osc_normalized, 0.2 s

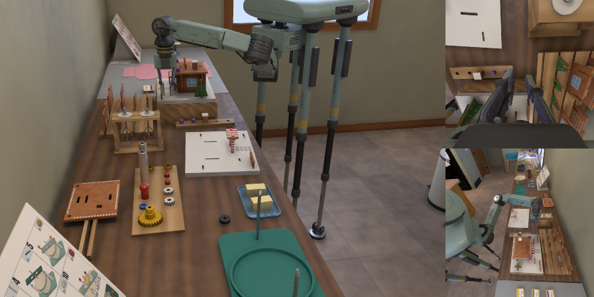R 692 -75 179, 1 1 -100, 85 -52 0, 21. Base. Camera 1472 1233 678, -56 -69 -45, -78 63 1

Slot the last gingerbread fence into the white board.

[-0.033, -0.299, 0.004, -0.002, 0.012, 0.015, 0.65, 0.000, 0.000, 0.000]
